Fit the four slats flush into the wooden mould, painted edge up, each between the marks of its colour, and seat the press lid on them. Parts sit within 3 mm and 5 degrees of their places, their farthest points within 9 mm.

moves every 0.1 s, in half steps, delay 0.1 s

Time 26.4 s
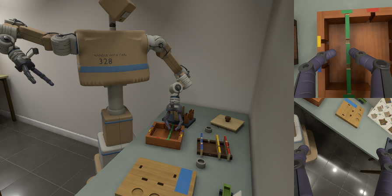C519 R384554452571567478501468405126t500426646i500574647e317497523 L543628489491588453404505528023t500520646i500480646e566569574

L592488461498498502500
L598496458498498502500
L598498460498498502500
L596498460498500502500
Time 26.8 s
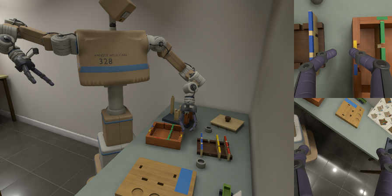C519 R384554452571567478501468405126t500426646i500574647e317497523 L561627481489587453404503527023t500520646i500480646e571566569

L596496460498500502500
L598496460498498502500
L598498460498498502500
L592502461498498502500
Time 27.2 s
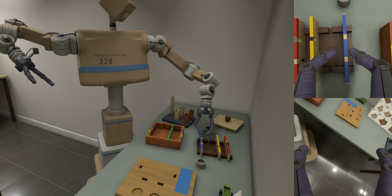C519 R384554452570567478501468405126t500426646i500574647e317497523 L584627470487586451404500527023t500520646i500480646e575561554

L584506465
L560518479
L529528490500498498500
L510522501
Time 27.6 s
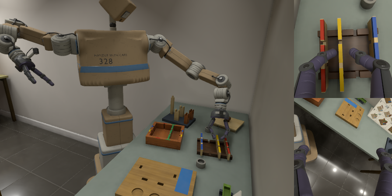C519 R384554452570567478501468405126t500426646i500574647e317497523 L596630465486586451404500526023t500520646i500480646e577556543

hold
L500500504
hold
hold
L498514500t500494500i500505500
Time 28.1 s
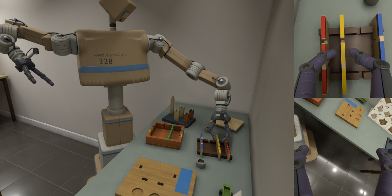C519 R384554452570567478501468405126t500426646i500574647e317497523 L597632465487586451403500526023t500520646i500480646e576557541

L498530500500498502500
L500532500t500494500i500505500
L500524500t500494500i500505500
L500512500t500495500i500505500
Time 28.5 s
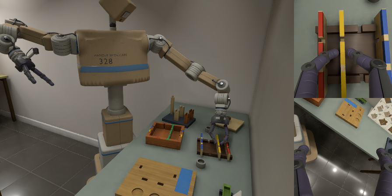C519 R384554452570567478501468405126t500426646i500574647e317497523 L597637464487586451403499525012t500514646i500485646e575557537

L498504502t500494500i500505500
L498498502t500495498i500507498
L500494502t500484491i500522488
L500486502t500475484i500536476
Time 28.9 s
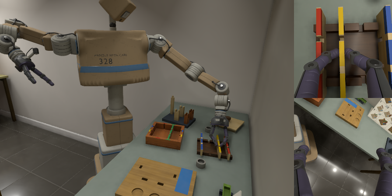C519 R384554452570567478501468405126t500426646i500574647e317497523 L597639464487586451403499525004t500509646i500488647e574557536

L500476502t500473482i500539472
L498476502t500474483i500539473
L498480502t500474484
L498486502
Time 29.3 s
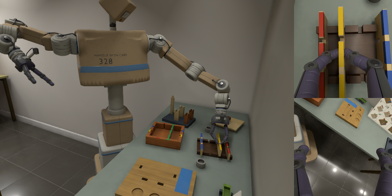C519 R384554452570567478501468405126t500426646i500574647e317497523 L597636464487586451403500525001t500507645i500489646e575557539

hold
L498494502
hold
hold
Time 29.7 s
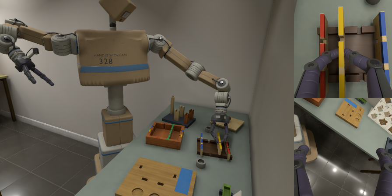C519 R384554452570567478501468405126t500426646i500574647e317497523 L597635464487586451403500525001t500507645i500489646e575557539

hold
L498472500
L494448503500504500500
L481442508498514500500
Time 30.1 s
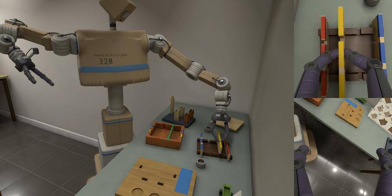C519 R384554452570567478501468405126t500426646i500574647e317497523 L597631464487586450403500525001t500507645i500489646e576557540

L462452515498526500500
L450470518498534500500
L444486519498538500500
L444494519498538500500
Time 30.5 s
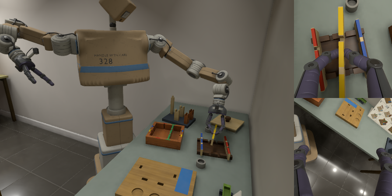C519 R384554452570567478501468405126t500426646i500574647e317497523 L587623468476585454411501546001t500507645i500489646e578555545

L444494519498540500500e508486501
L444496519498538500500e514480500
L442494519498538500500e514480498
L444496519498538500500e509484495
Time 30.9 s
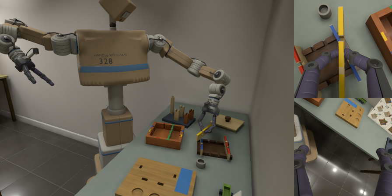C519 R384554452570567478501468405126t500426646i500574647e317497523 L575623471465585461428502570001t500507645i500489646e580552546

L446496519498538500500e509480491
L444496517498538500500e510478487
L442496517500538500500e506480485
L444496519500538500500e504484481
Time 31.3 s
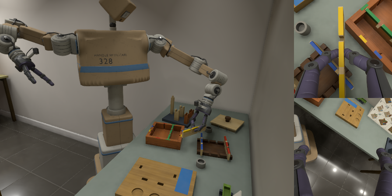C519 R384554452570567478501468405126t500426646i500574647e317497523 L564623475456585470447503585001t500507645i500489646e581549545

L442496519498540500500e504484479
L444498517498538500500e501486476
L444498517498538498500e499490474
L444498519498538498500e497492472
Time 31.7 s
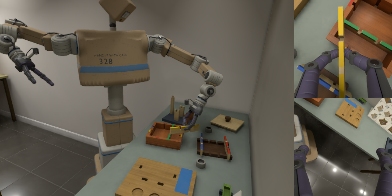C519 R384554452570567478501468405126t500426646i500574647e317497523 L550623479450585484477504597001t500507645i500489646e582545540

L444500519498538498500e494492470
L442500517498538498500e492496467
L442500517498538498500t500475485i500540472e489496463
L442500519500538500500e487494461
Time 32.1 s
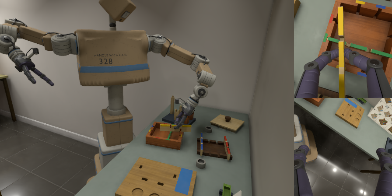C519 R384554452570567478501468405126t500426646i500574647e317497523 L538623483449586497505506600001t500507645i500489646e581544534

L446500517500536500500e487492459
L456510516498530498500e488496465
L469516512498522498500
L483516506
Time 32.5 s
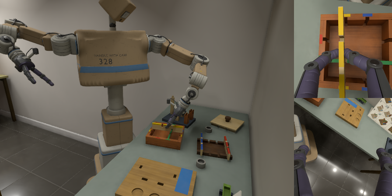C519 R384554452570567478501468405126t500426646i500574647e317497523 L529625486450586508526507596001t500507645i500489646e578543528

L495510505
L500504502
L502502502500500500500
L500500502
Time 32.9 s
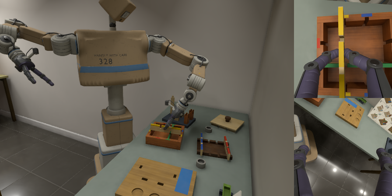C519 R384554452570567478501468405126t500426646i500574647e317497523 L528627486450586509528507596001t500507645i500489646e577544527

hold
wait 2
L500498504
L501500506
hold
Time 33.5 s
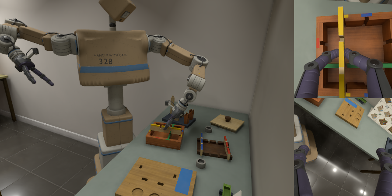C519 R384554452571567478501468405126t500426646i500574647e317497523 L528628487450586509528506596001t500507645i500489646e577545527

L500500504
hold
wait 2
L500500502
L498500502
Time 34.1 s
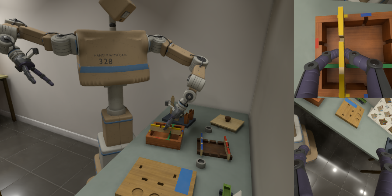C519 R384554452571567478501468405126t500426646i500574647e317497523 L528628487450586509528506596001t500507645i500489646e577545527

L498504502500500498500
L498506502
L500506502
L504504501
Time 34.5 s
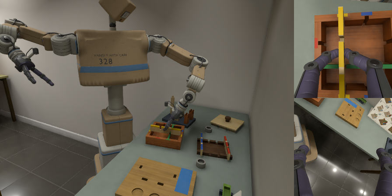C519 R384554452571567478501468405126t500426646i500574647e317497523 L528629487451587509528506596001t500507645i500489646e577545527

L506502501
L506502501
hold
L504504501
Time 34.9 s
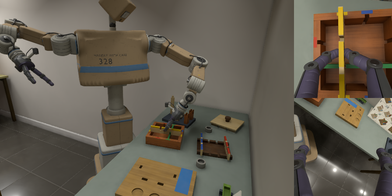C519 R384554452571567478501468405126t500426646i500574647e317497523 L528630487450586509528506596001t500507645i500489646e577546527

L502506502
L502508502
L502508502
L502508504
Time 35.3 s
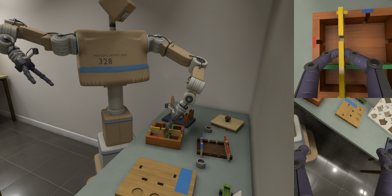C519 R384554452571567478501468405126t500426646i500574647e317497523 L528632487451586509528506596001t500507645i500489646e576546526

L502508504
L500510502
L500510502
L500508502
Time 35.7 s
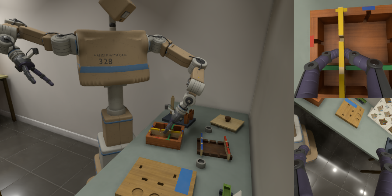C519 R384554452571567478501468405126t500426646i500574647e317497523 L528634487451587509528506596001t500507645i500489646e575548526

L500508502
L500510502
L500510502
L502508502
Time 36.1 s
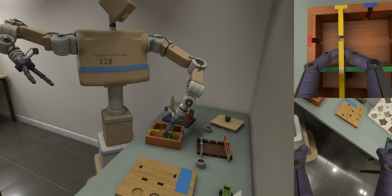C519 R384554452571567478501468405126t500426646i500574647e317497523 L528636487451587509528506596001t500507645i500489646e575549526

L500508502
L500508502
L502506502
hold
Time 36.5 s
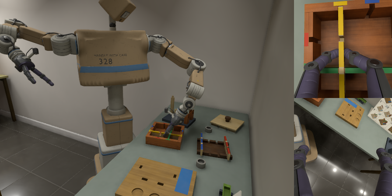C519 R384554452571567478501468405126t500426646i500574647e317497523 L528639487451587509528506596001t500507645i500489646e574550525

Lt500476486i500540471
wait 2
Lt500487494i500523488
Lt500499500i500501500
L500500502t500502500i500498500
L500496504t500504500i500496500
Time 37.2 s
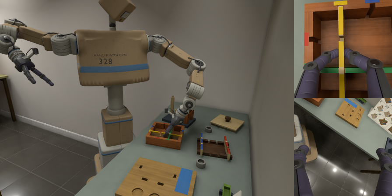C519 R384554452571567478501468405126t500426646i500574647e317497523 L528639487451587509528506596005t500509646i500487646e574550525

L500474504t500509500i500493500
L500448502t500510500i500493500
L500422502t500507500i500496500
L500410502
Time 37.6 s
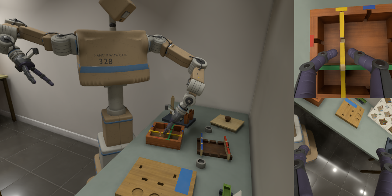C519 R384554452571567478501468405126t500426646i500574647e317497523 L528629487451587508528506596022t500519646i500481646e577546527

L500424502e518458500
L500444502502500502500e514458496
L500472502e507474495
L500490502
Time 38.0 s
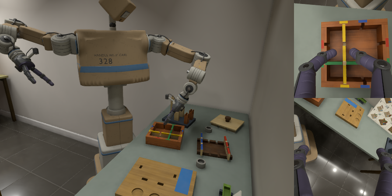C519 R384554452571567478501468405126t500426646i500574647e317497523 L528617487451587509527506596023t500520646i500480646e580538528

hold
hold
B499500499
B495504490
B487510474
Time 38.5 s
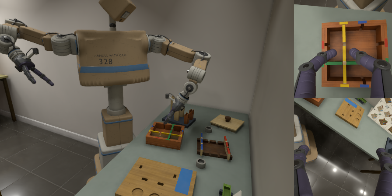C519 R384554452570567478501468405126t500426646i500574647e317497526 L528617487451586509528506596023t500520646i500480646e580538527

B478516457
B471521443
B469523439
B469522440
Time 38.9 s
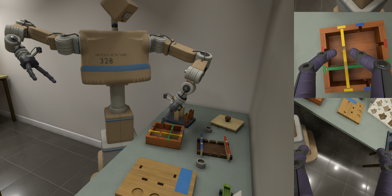C519 R377554470568567470490468406126t500426646i500574647e320497550 L525617488452586515538506592023t500520646i500480646e582538523

B473519448
L499498496 B481514462
B490508479
hold
